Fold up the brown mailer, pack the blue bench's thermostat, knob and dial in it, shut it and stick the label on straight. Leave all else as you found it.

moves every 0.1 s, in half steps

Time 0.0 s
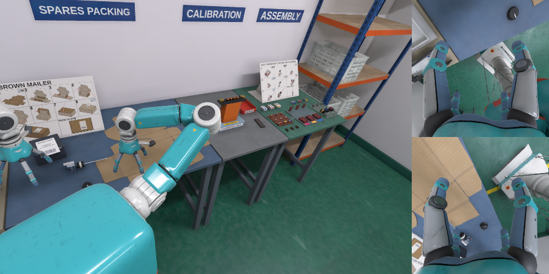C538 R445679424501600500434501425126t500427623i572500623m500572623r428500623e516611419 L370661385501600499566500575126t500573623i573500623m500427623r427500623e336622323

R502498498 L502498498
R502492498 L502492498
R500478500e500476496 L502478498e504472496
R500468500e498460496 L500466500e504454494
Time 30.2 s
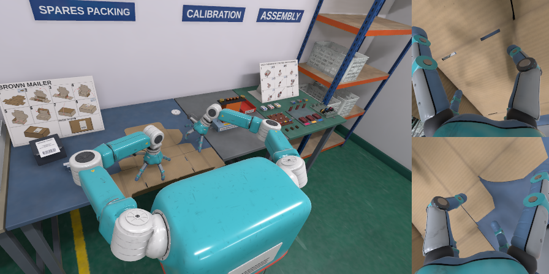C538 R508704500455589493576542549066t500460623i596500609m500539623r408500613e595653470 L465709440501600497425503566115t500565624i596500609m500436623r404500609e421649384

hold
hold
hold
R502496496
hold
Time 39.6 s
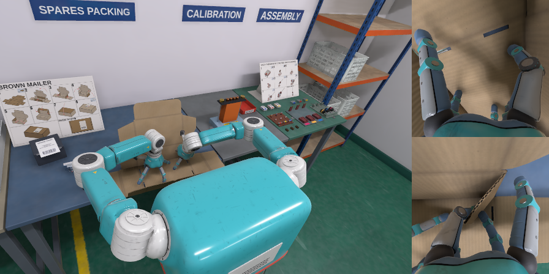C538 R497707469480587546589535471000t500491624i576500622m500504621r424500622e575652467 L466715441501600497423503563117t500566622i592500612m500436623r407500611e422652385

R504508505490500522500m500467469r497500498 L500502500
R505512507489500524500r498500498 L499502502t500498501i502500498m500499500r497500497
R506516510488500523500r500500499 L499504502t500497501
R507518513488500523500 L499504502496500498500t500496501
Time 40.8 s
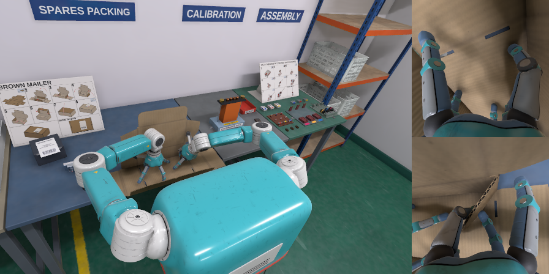C538 R498710470463585538582549469000t500491624i576500622m500503621r424500622e586657468 L466714442501600497423503564118t500566623i590500614m500435623r407500611e423652385

L498454492496500498500t500493501i506500494m500504500r497500497
L478436486500508500500t500490499m500511500
L453438474502514501500
L431450464503516499500t500494499m500511500
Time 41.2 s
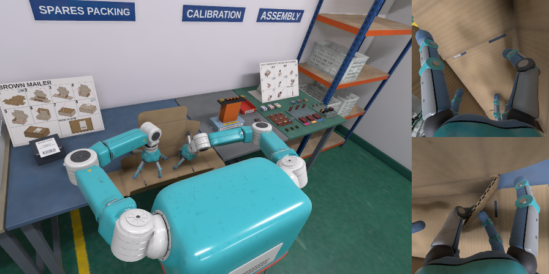C538 R498710470463585538581549469000t500491624i576500622m500503621r424500622e586657468 L461703438501600497426503568099t500555624i592500612m500443623r407500611e418645381

L421464457502518501500t500496500m500511500
L416472454504518502500t500496500m500511500
L416472454504516502500t500495500m500511500e451472428
L416472454502510501500t500493500m500504500
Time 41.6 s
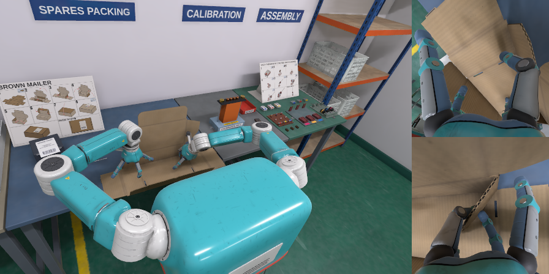C538 R498710470464585538581549469000t500491624i576500622m500503621r424500622e586657468 L443696428500600500436500577082t500550623i592500612m500454623r407500612e406640366

L416472459t500492500m500505500
L413470471t500492500m500504500
L417464489t500502499m500505499
L431460526t500490498i502500498m500521495r498500499
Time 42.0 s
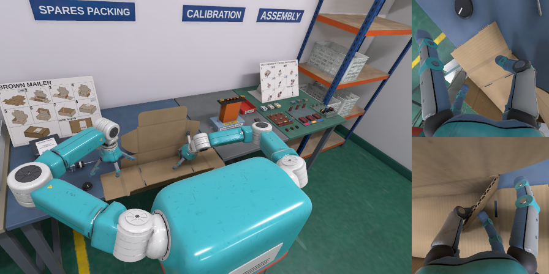C538 R498710470463585538581549469000t500491624i576500622m500503621r424500622e586657468 L424689422500600500437500578070t500542623i592500612m500459623r407500612e400635353

L448460563t500495499i504500497m500506499r497500497
L463474576t500484497i502500498m500516496r499500499
L473496563t500502501i506500495m500490502r497500497
R504520502 L478526511t500504501i503500497r498500498
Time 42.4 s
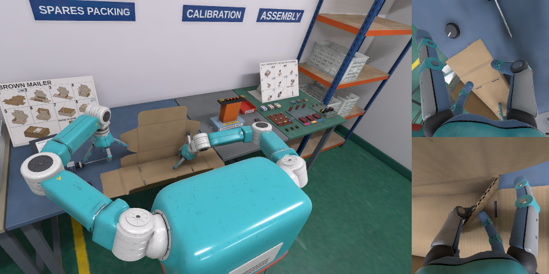C538 R498711471463585538581549469000t500491624i576500622m500502621r424500622e586657468 L415684435501600500437500578047t500533621i593500612m500472621r406500610e404634364

R504520500 L481550467r498500498
L470554484i503500497m500494501
L464552524
L485566533i503500497
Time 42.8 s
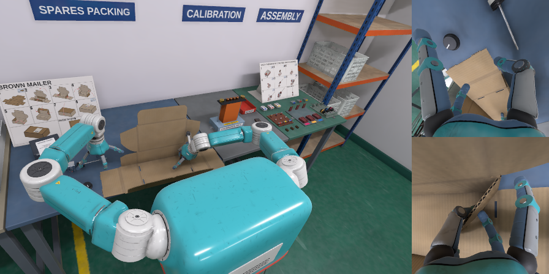C538 R498711471463585538581549469000t500490624i576500622m500502621r424500622e586657468 L409696434500600500437500578065t500540623i593500611m500461623r404500608e403639362

L510576510499498502500i503500497
L538552468500486500500i503500497
L558520436500476500500r501500501
L564502437502480501500
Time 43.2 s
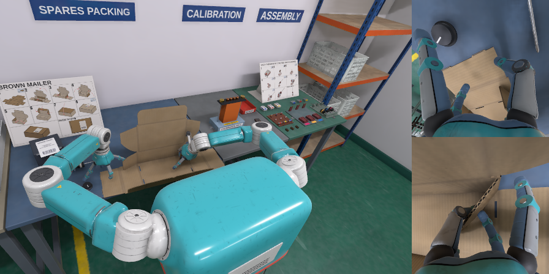C538 R498711471463585538581549468000t500490624i576500622m500502621r424500622e586657468 L416707429500600500430500571066t500540623i593500611m500460623r403500607e402644358

L566498454500490500500
L572498476498490499500r502500502
L578500490498486499500
L579500506498482499500
